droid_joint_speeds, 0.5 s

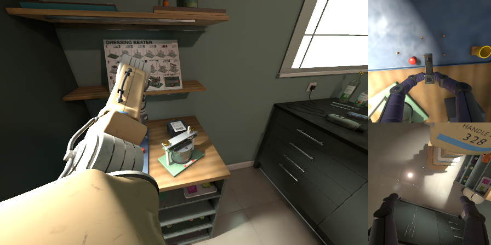R joints 170 19 -119 103 -84 71 68, 256 -203 425, 0 0 -100, 0 100 0, 126, tips 0 -74 146, 0 74 147. L joints 135 55 113 67 36 42 22, 168 750 94, 1 1 -100, 32 95 1, 14, tips 0 15 145, 0 -15 146. Torso joints 534. Base. Head 61 31. Camera 61 81 567, 42 75 -52, 87 -49 0

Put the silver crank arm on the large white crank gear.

[0.00, 0.00, 0.00, 0.00, 0.00, 0.00, 0.00, 0.00, 0.000, 0.000, 0.000, 0.000, 0.000, 0.000, -0.06, -0.44, -0.22, 0.21, 0.47, -0.04, -0.74, 1.00, 0.000, 0.000, 0.000, 0.000, 0.000, 0.000, 0.000, 0.000, 0.000, 0.000, 0.00, 0.00]
